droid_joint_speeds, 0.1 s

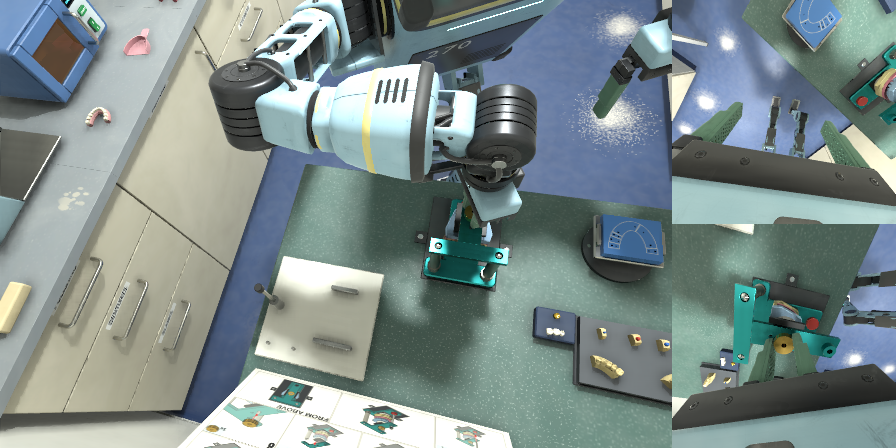R joints 145 35 -99 101 112 -91 156, 490 -153 142, 0 1 -100, -100 3 0, 24. L joints 146 31 -84 106 -62 102 -101, 420 112 213, 0 0 -100, 0 -100 0, 110. Torso joints 376. Base. Camera 725 -340 733, -43 -4 -90, 24 96 -15

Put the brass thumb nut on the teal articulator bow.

[0.00, 0.00, 0.00, 0.00, 0.00, 0.00, 0.00, 0.66, 0.00, 0.00, 0.00, 0.00, 0.00, 0.00, 0.00, 0.00, 0.000, 0.000, 0.000, 0.00]
